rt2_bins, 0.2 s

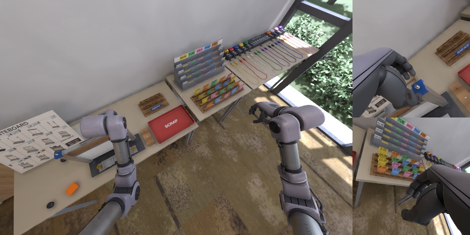R 501 -400 347, 0 0 -100, 100 0 0, 33, tips 15 23 124, 23 70 125, 5 71 125, -11 40 66, -27 37 59. L 478 308 319, 0 -1 -100, -89 -46 0, 40, tips 15 -19 124, 23 -73 125, 5 -74 125, -11 -40 66, -27 -38 59. Base. Head 0 63. Camera 223 0 885, 45 0 -89, 0 -100 0

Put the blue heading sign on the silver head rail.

0 128 128 128 128 128 128 167 128 128 128 128 128 128 128 128 128 128 128 128 128 128 128 138 143 140 131 124 128 181 128 125 128 128 129 128 128 131 128 128 128 128 128 128 128 128 128 128 128 128
